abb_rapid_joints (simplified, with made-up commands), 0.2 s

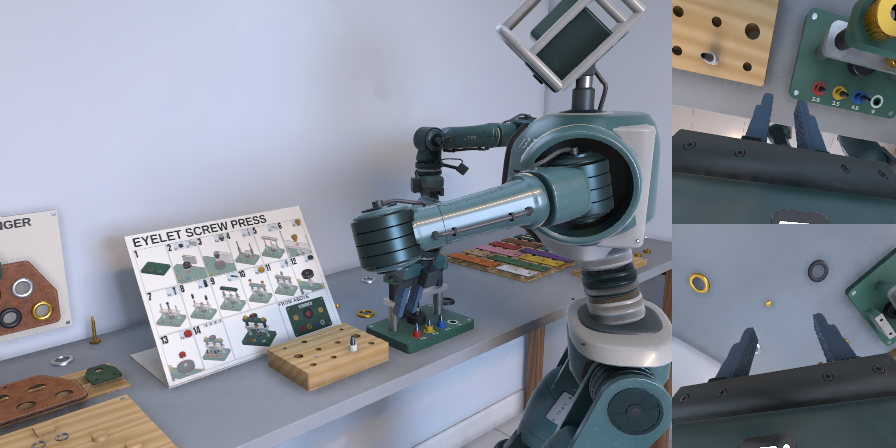R joints 106 80 -103 124 -86 91 21, 351 -340 195, -1 -1 -100, -38 92 0, 67. L joints 80 37 -98 133 -122 76 -115, 340 62 107, 26 -19 -95, -57 -82 1, 27. Torso joints 428. Base. Camera 134 1192 540, 28 -93 -22, -96 -29 -3
T_ROB_R: MoveAbsJ [106.0,80.1,-103.3,123.8,-86.2,91.1,20.7], v10, fine, tool0;
T_ROB_R: g_MoveTo 67.0;
T_ROB_L: MoveAbsJ [79.9,37.3,-98.3,133.0,-122.4,76.1,-115.2], v10, fine, tool0;
T_ROB_L: g_MoveTo 26.6;
Set_torso [427.8];
Set_base [0.0,0.0,0.0];

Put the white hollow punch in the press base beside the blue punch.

T_ROB_L: MoveAbsJ [80.7,44.1,-98.5,129.2,-119.8,71.2,-125.0], v300, fine, tool0;
Set_base [-0.1,-0.1,0.0];
